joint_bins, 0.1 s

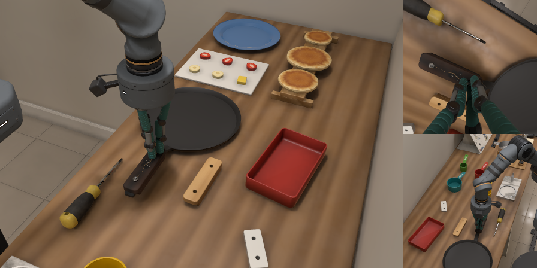R joints 38 -92 37 93 -15 57 -31, 418 237 65, 1 1 -100, -94 34 0, 9. Torso joints 781. Camera 758 -301 647, -30 70 -65, 91 40 1

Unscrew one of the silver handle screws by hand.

125 131 126 131 127 126 88 11 128
